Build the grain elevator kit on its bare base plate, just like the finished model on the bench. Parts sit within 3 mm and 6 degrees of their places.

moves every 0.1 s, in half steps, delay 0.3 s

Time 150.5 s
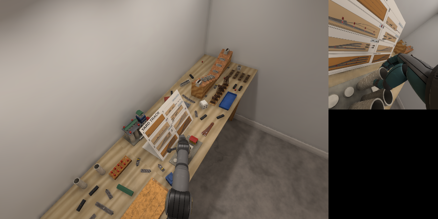C549 R508740383501599511511489599029t514517604i518559605m504560605e499662282

R498520501
R500514500
hold
hold
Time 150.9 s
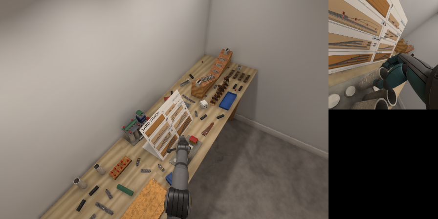C549 R508744383501599511511489599029t514517604i518559605m504560605e499663283

hold
Rt500508499i500494499m500498500
Rt500503500i500498500m500499500
Rt500499500i500501500m500501500
Rt500499500i500501500
Rt500498500i500502500m500502500
Rt500498500i500502500m500503500
Rt500494500i500507500m500506500
Rt500495500i500507500m500506500
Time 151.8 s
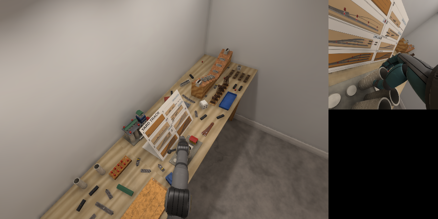C549 R508745383501599511511489599033t513515604i518561606m503561605e499663284

hold
Rt499499500
R498496501
R496478500
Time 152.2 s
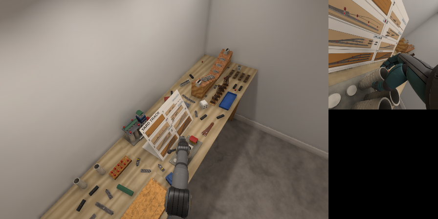C549 R508745383501599511511489599045t513510604i518568606m503568605e499663284

R488456496500498500500t500499500i500502499m500502500
R454434485500490500500i500502499
R414428470500478500500i500502500
R378430459500470500500t500499500
R362436452500466500500
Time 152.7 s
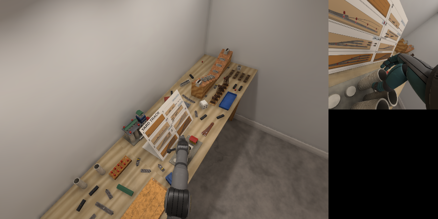C549 R507741383501599511511489599046t513510604i518569605m503569605e498661281

R353446451500464500500
R351456449500466500500
R348470448498468501500
R345482447498470501500
